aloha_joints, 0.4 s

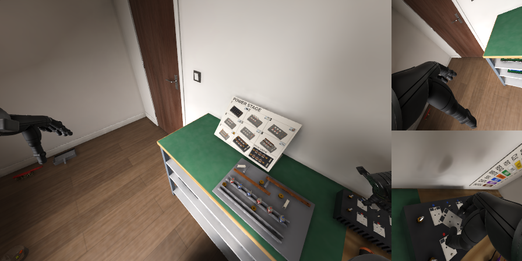R joints -42 63 38 83 34 -79 91, 240 -727 101, 0 0 -100, -30 -96 0, 15, tips 14 20 91, 14 57 91, 6 38 53, -8 34 48, -18 34 43. L joints 156 84 -129 127 86 -80 42, 425 330 403, 0 0 -100, -100 0 0, 81, tips 13 10 103, 18 -89 104, 3 -90 105, -11 -90 102, -24 -88 86. Torso joints 834. Base. Camera 135 -12 661, 75 -10 -65, -13 -99 0
[2.718, 1.470, -2.256, 2.211, 1.499, -1.394, 0.731, 1.00, 0.013, 0.010, 0.103, 0.018, -0.089, 0.104, 0.003, -0.090, 0.105, -0.011, -0.090, 0.102, -0.024, -0.088, 0.086, -0.741, 1.100, 0.667, 1.443, 0.591, -1.371, 1.586, 0.18, 0.014, 0.020, 0.091, 0.014, 0.057, 0.091, 0.006, 0.038, 0.053, -0.008, 0.034, 0.048, -0.018, 0.034, 0.043, 0.834, 0.000, 0.000, 0.000]

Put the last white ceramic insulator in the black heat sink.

[2.717, 1.470, -2.257, 2.211, 1.498, -1.393, 0.731, 1.00, 0.013, 0.010, 0.103, 0.018, -0.089, 0.104, 0.003, -0.090, 0.105, -0.011, -0.090, 0.102, -0.024, -0.088, 0.086, -0.756, 1.341, 0.446, 1.199, 0.880, -1.373, 1.910, 0.00, 0.014, 0.026, 0.088, 0.015, 0.051, 0.089, 0.006, 0.038, 0.052, -0.008, 0.034, 0.048, -0.017, 0.034, 0.043, 0.835, 0.000, 0.000, 0.000]
